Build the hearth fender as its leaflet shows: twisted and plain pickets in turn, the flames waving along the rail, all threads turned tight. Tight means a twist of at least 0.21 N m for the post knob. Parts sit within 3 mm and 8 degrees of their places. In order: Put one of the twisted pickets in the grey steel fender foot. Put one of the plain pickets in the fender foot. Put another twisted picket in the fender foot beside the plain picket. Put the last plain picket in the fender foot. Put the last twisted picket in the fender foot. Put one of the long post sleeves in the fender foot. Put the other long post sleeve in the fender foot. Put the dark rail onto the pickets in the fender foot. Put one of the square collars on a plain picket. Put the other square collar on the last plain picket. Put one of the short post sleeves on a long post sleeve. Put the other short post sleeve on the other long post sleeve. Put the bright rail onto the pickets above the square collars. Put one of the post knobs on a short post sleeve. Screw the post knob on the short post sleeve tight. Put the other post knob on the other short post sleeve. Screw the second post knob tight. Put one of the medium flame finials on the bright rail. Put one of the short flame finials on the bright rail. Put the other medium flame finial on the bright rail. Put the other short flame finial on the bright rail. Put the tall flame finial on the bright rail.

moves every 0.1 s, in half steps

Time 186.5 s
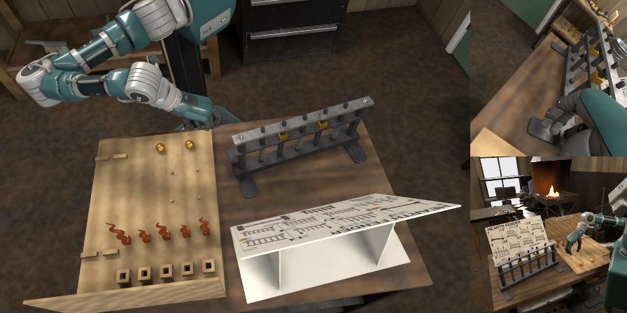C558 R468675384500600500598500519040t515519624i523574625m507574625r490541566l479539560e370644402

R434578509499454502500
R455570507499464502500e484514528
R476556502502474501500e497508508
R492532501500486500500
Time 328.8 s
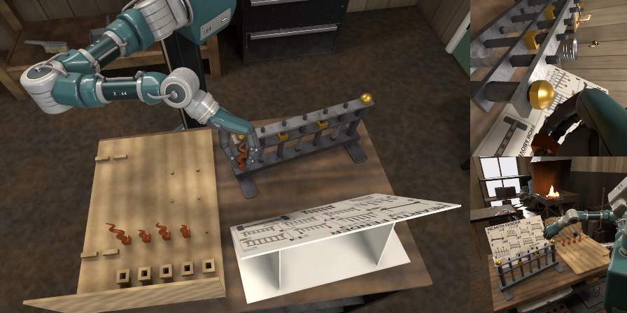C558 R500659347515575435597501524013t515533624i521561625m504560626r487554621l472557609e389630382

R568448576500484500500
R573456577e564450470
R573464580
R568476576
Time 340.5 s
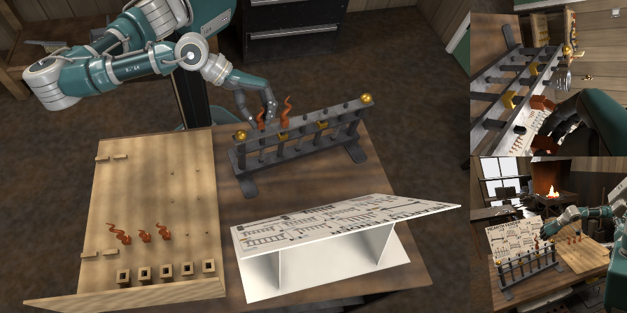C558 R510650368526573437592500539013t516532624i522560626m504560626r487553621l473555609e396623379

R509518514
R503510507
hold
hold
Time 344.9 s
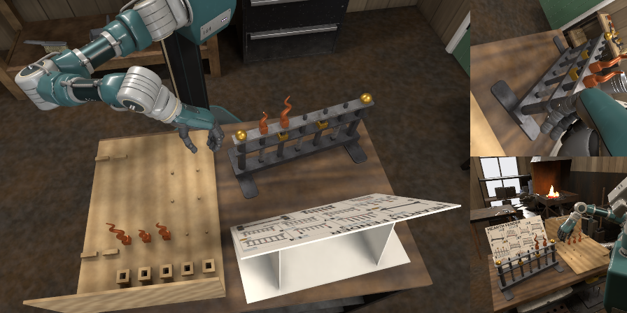C558 R472664357504595470591509541027t515526624i521568625m504568625r487568622l472570609e378637391

R440550429480526493500e462544546
R440550429471528486500
R443554429465528484500
R446558429463522483500
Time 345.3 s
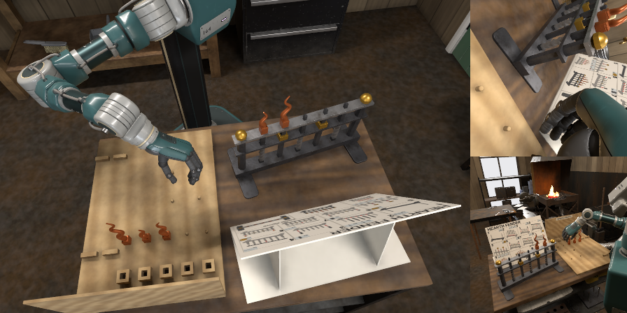C558 R458675341504588452597507522027t515526624i521568625m504568625r487568622l472570609e370646403

R450558429463516483500e473538554
R454560430471512486500e486534537
R464558434480508490500
R475550445
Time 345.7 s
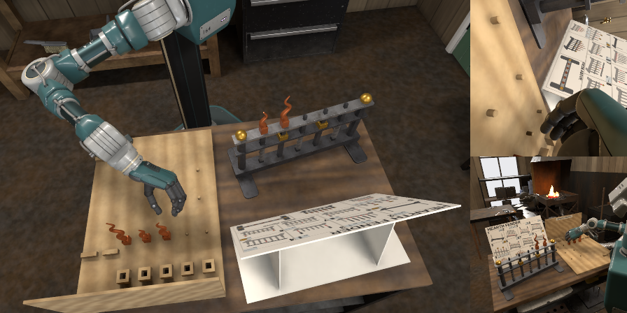C558 R449688325507576435599501512027t515526624i521568625m504568625r487568622l472570609e366652410

R487538463496502499500
R496520482
hold
hold
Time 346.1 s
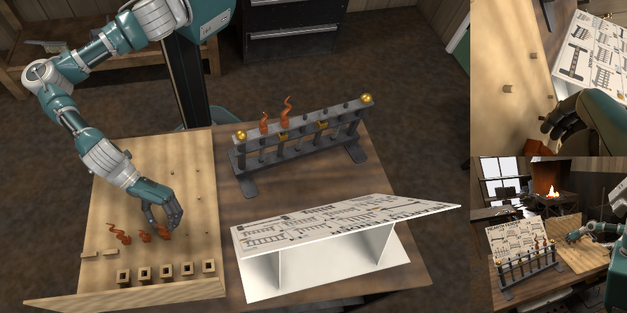C558 R447693320506575434599501511027t515526624i521568625m504568625r487568622l472570609e367651409

hold
hold
hold
R502498501
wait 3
R503510492498498499500
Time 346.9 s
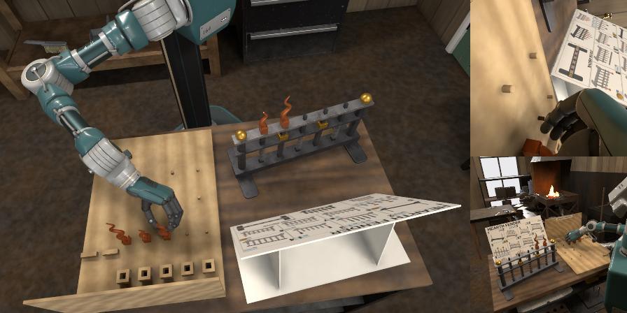C558 R447693320507575434599501511027t515526624i521568625m504568625r487568622l472570609e367651409

R504522481
R505526476
R506522482
R503512492
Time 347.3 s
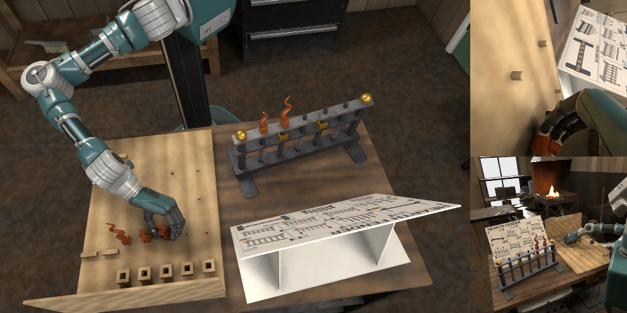C558 R448699315507574434599501512027t515526624i521567625m504568625r487568622l472570609e369649405

hold
hold
Rt500504500i500495500m500495500r500495500l500495500
hold
Ri500494500m500495500r500495500l500495500
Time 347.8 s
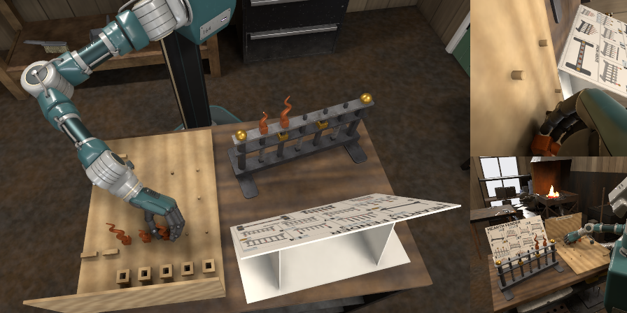C558 R448699315507574434599501512021t515528624i521565626m504564625r487565622l472567609e369649404

Rt500503500i500494500m500495500r500495500l500494500
Rt500503500i501494500m500495500r500495500l500494500
Rt500503500i501493499m500495500r500495500l500494500
Rt500498500i501492499m500500499r500495500l500494500
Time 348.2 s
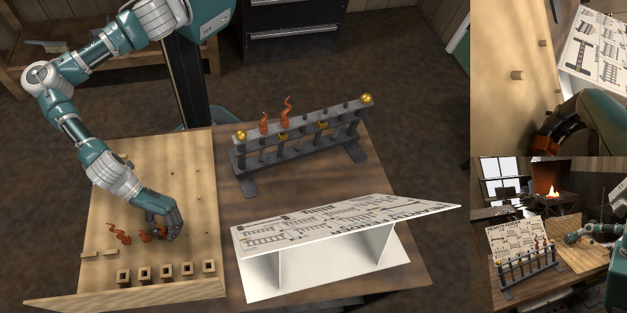C558 R448698315508574433599501512015t515530624i521561626m504560626r487559622l472560609e369649404

Rt500504499i500496499m500498499r500494500
Rt501512497i499494498m500497499
Rt501520494i499491496m500495498
R499490502t502520494i499490496m501495498
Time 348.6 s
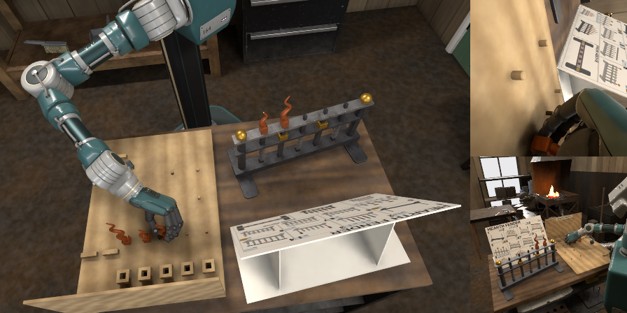C558 R448699315508574434599501512013t515531624i521559626m504559626r487553622l472556610e369649404

R500468503i500489496m501493497r500499500l500499500
R513440507t501515496m501493498
R529422518t500512497i500490497m500494498
R547414527t500513496
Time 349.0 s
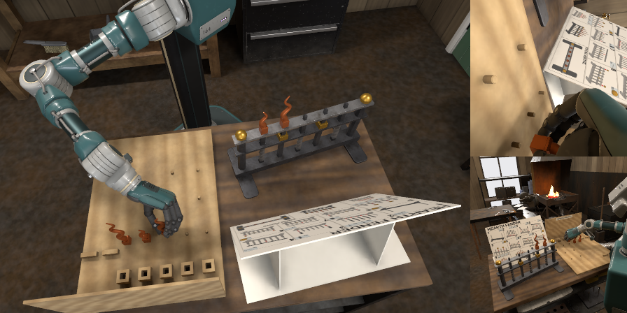C558 R450688316507574434599501512013t516531624i521559626m504559626r487553622l472555610e369648404

R563416533t501516495i499490497
R573424536500498500500t501518494i499489496m500494497
R581430539t501519494
R582434540500494500500
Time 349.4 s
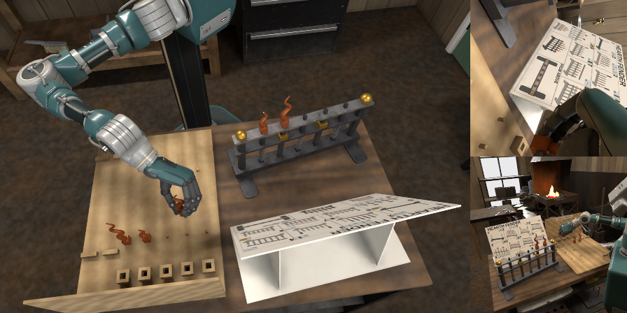C558 R465672323508574434599501513013t516531624i521559626m504559626r487553622l472555609e373643398

R584434541500492500500
R585436539498490499500
R586440542500488497500
R587442543500488497500
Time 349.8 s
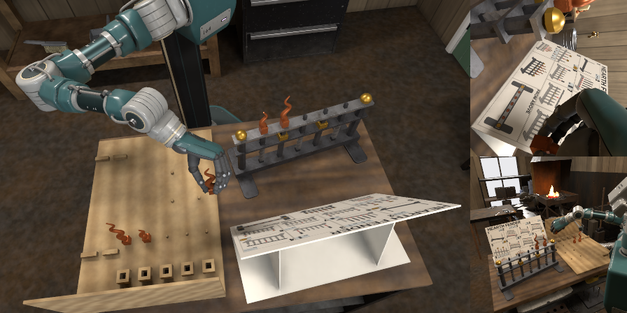C558 R483659331513574434598500519013t516531624i521559626m504559625r487553622l472555609e381635389

R586442545500488500500
R586444545500488500500e557450462
R588446546498488499500
R586448548498488499500
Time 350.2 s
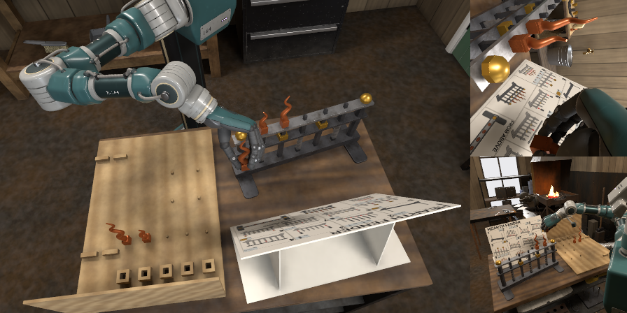C558 R502647339519574435596500528013t516531624i521559626m504559625r487553622l472555609e393625381

R586454552500490497500
R586456555500492497500
R588460559500494500500e570442482
R587466563500496500500
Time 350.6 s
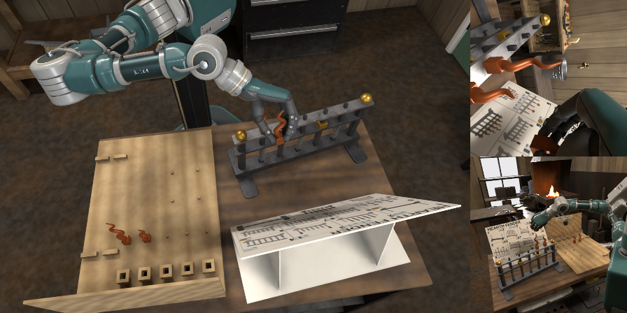C558 R521638350523574437594499534013t516531624i521559626m504559625r487553622l472555609e407613375

R586472569
R582482574
R580494577e583458498
R575510581e580464501
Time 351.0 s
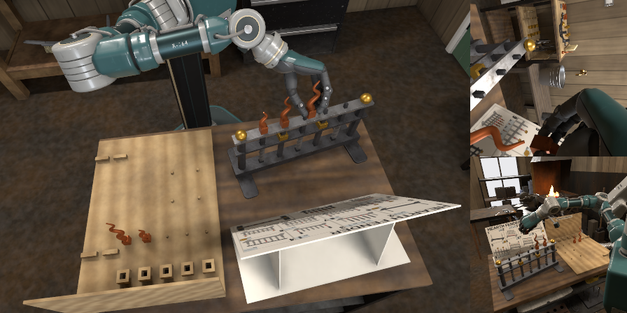C558 R539635365524574437594499534013t516531624i521559626m504559625r487553622l472555609e425603374

R569526582t500518494m501493497e579474503
R556544575
R541560562
R526564546
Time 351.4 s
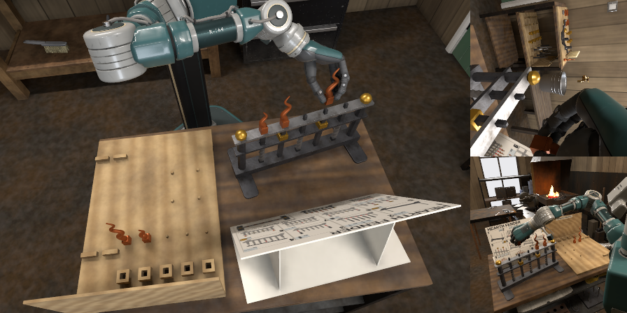C558 R552643380524574437594499534013t516531624i521559626m504559626r487553622l472555609e440600374

R513556527
R503538512
R499518504
hold
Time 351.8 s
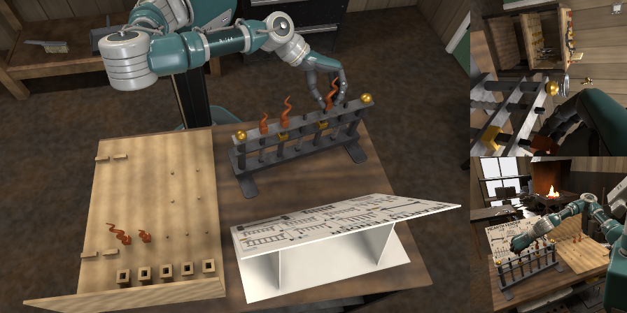C558 R553652383524573437594499534013t516531624i521559626m504559626r487553622l472555609e444604373

hold
hold
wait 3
R498498503
hold
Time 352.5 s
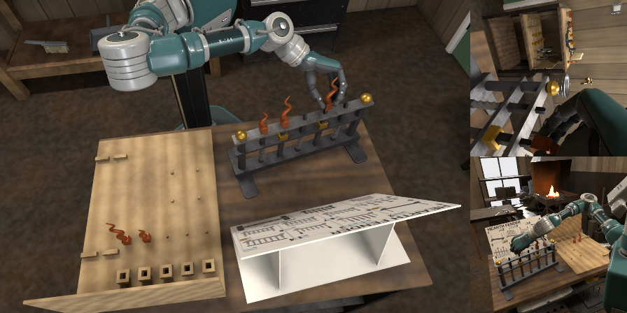C558 R553652383524574437594499534013t516531624i521559626m504559626r487553622l472555609e444604373

hold
hold
R500500503499498502500
R500502503496496502500
R499506504
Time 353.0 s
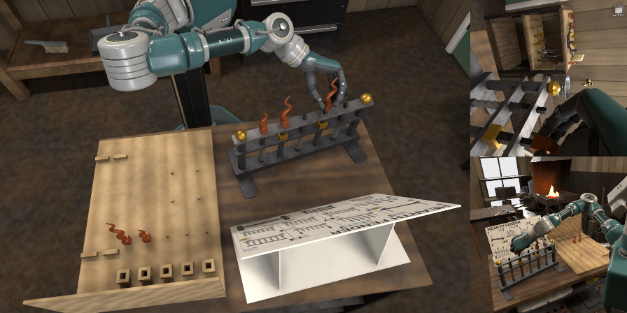C558 R553653383525573436593500536013t516531624i521559626m504559626r487553622l472555609e444604373

R501508506
R500510503
R500510503
hold
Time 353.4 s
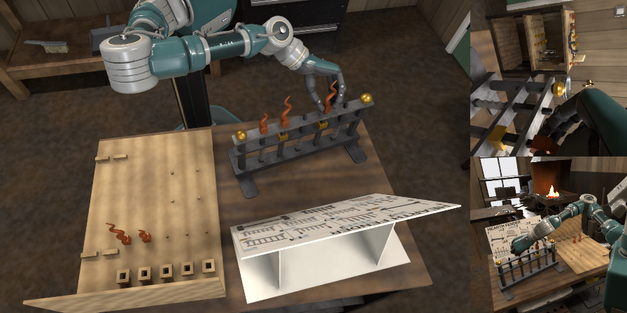C558 R553655383525573436593500536013t516531624i521559626m504559626r487553622l472555609e445605372

hold
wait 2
R500508503
R500516503500502500500e503502500
R500514503
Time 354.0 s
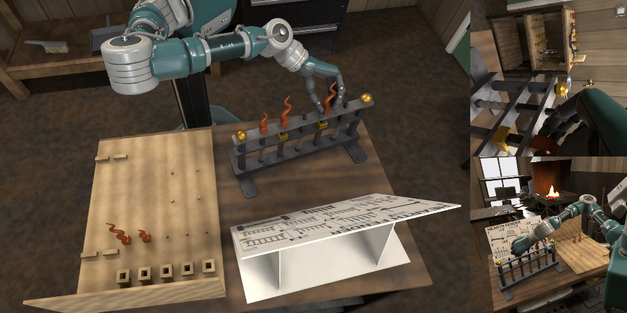C558 R553657383524573436593500536013t516531624i521559626m504559626r487553622l472555609e445605372

hold
Rt502519494i499490497m500492496
hold
Rt501514496i500492498m500494497
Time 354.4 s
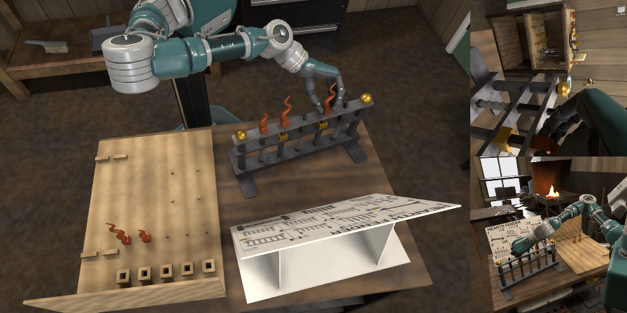C558 R553657383524573436594500535013t515531624i520559626m504559625r487553622l472555609e445605372

R499500504t500505499i500497499m500498499
R497494508t500499500i501500500m501500500r500501500l500501500
R493480520t500499500i500501500m501501500r500502500l500502500
R487462535t500498500i500502500m500502500r500503500l500503500
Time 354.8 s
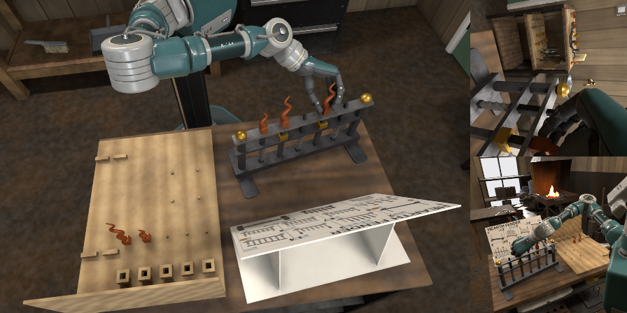C558 R553656384524573436594500535016t515529625i521560626m505560626r487553622l472556609e445604372

R480442555t500498500i500502500m500503500r500503500l500503500
R472430566500500503500t500495500i500507499m500507500r500507500l500506500
R463428572t500496500i500507499m500507500r500513500l500510500
R455434569499502504500t500498500m500505500e484448525
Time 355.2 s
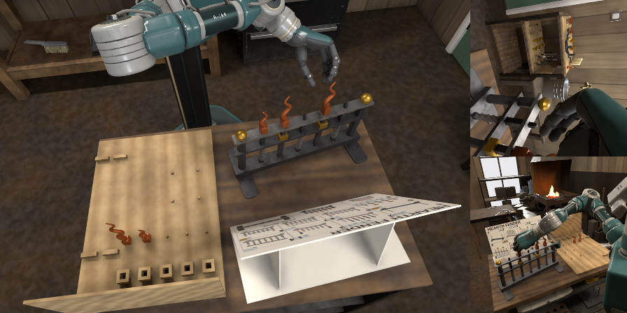C558 R547642397524573436594501535025t515526625i521566625m504566625r487561622l472562610e443596376

R448452551499504504500l501508500e475458521
R442468532499504504500
R431488507499502504500
R423500484501502506500
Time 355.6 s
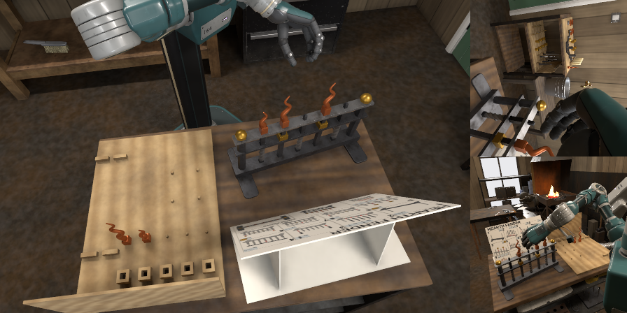C558 R535635404520574435594503533028t515525625i521568625m504568626r487569622l473570610e435591379

R419512461500504507500i500499500
R418520446499504509500e401548493
R421522435499504509500
R424522430500506507500
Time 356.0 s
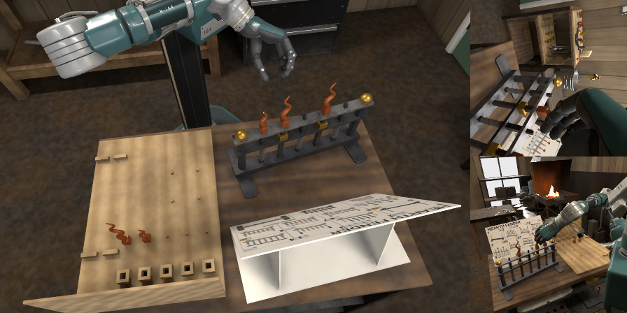C558 R517638393515574435595508531027t515525625i521568625m504568626r487569622l473570610e415601377

R428522426500516507500
R431522425501528506500
R435520423502538504500e445544512
R436520421503542502500e452538515
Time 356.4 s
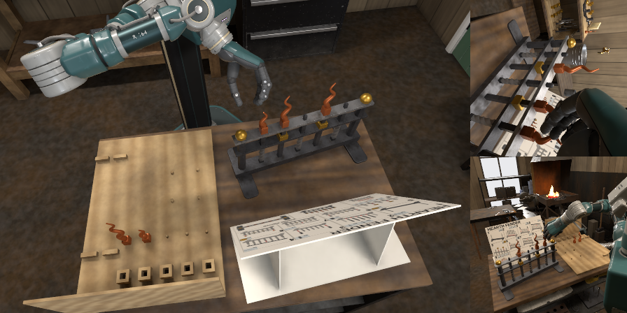C558 R501644376501576435598511514027t515525625i521567625m504568626r487569622l473570610e400613379

R437520420502546501500
R438520418501550498500
R439522417502552497500
R438522415501552496500
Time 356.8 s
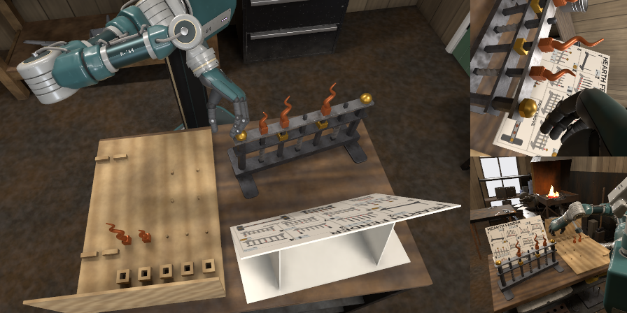C558 R487649358479577440597511480027t515525625i521567625m504568626r487569622l473570610e393621381

R438524415499552494500
R439526417499552494500
R439528417499554494500
R439532417497554493500
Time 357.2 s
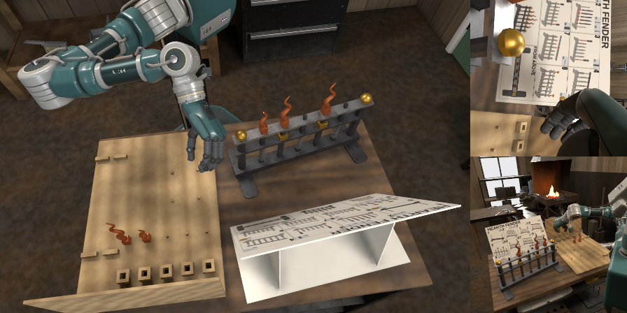C558 R472655341461579452583507445027t515525625i521567625m504568626r487569622l473570610e390626382

R440538419495552494500
R439544424495552494500
R441552428494550495500e503502500
R442562433495548496500
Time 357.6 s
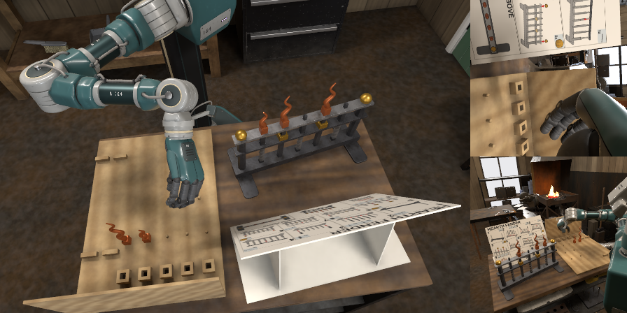C558 R458665325449580467557503418027t515525625i521567625m504568626r487569622l473570610e389629383

R444568445495548496500
R445578453497546498500
R450582464497542498500
R453582476498538499500
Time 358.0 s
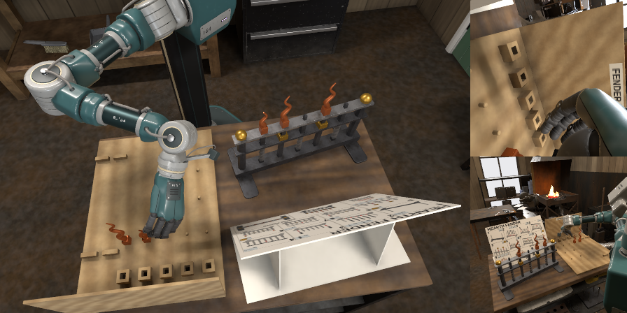C558 R446681315443580484527500404027t515525625i521567625m504568626r487569622l473570610e392629381

R462568487498528499500
R473548493498520499500
R487524498
R496506502
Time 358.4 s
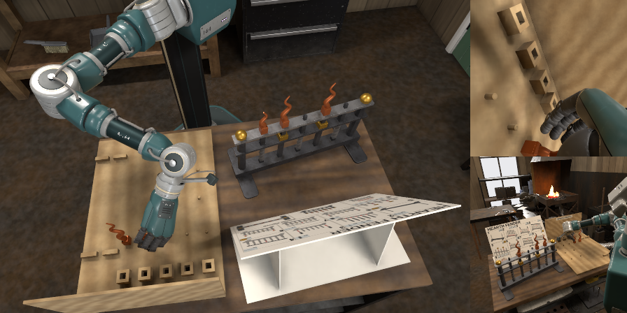C558 R440692313441581493512499401027t515525625i521567625m504568626r487569622l473570610e394630379

R500498503500500500500
R500498503
R499500502
R490512503
